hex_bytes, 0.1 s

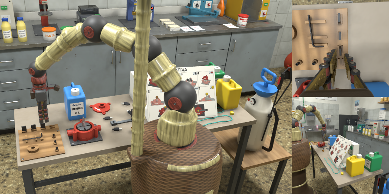R -472 943 1378, 0 100 0, -37 0 93, 19. Base. Camera 1012, 3 50 87, 100 -6 0

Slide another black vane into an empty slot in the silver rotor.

803800828800800800DB4800800800
